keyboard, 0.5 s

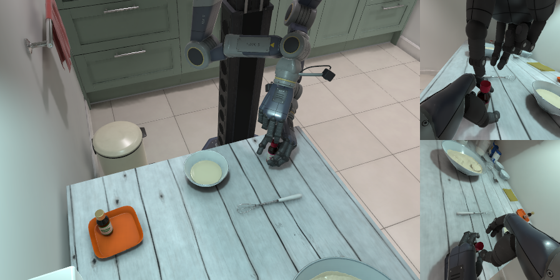R 193 656 660, 1 100 1, -43 1 -91, 38, tips 15 20 124, 24 73 125, 6 73 126, -10 40 66, -21 39 60. L 176 754 656, -61 65 -45, -47 17 87, 45, tips 15 -17 124, 24 -77 125, 6 -77 125, -10 -40 66, -21 -39 59. Camera 786, 0 72 69, 100 0 0

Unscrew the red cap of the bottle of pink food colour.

R> d1 f5 w1 q6 L> d5 r2 w4 k1 j5
